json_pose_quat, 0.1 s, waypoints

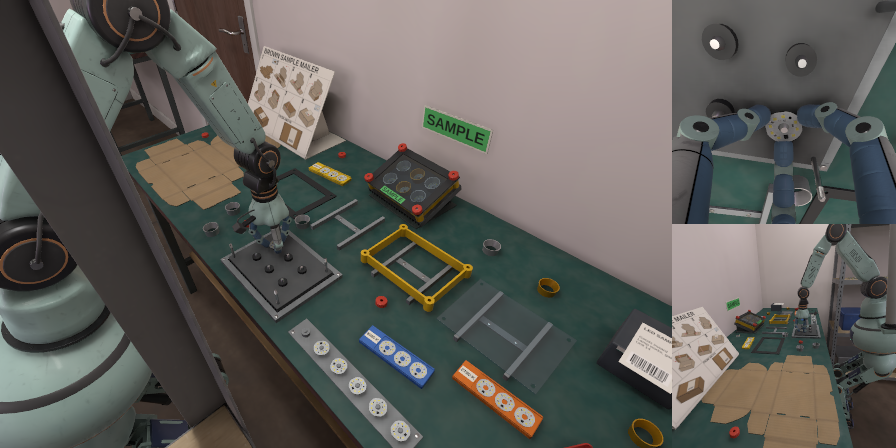R 366 100 35, 1 0 -100, 7 100 0, 27, tips 0 -22 147, 19 11 147, -19 11 146. Base. Camera 204 -607 694, 32 69 -65, 89 -46 -4
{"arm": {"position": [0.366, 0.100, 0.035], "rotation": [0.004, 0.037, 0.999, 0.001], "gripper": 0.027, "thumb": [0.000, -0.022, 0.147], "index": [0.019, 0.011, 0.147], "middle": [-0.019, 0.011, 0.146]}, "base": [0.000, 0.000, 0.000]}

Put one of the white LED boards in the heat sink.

{"arm": {"position": [0.365, 0.100, 0.033], "thumb": [0.000, -0.023, 0.147], "index": [0.020, 0.011, 0.147]}}
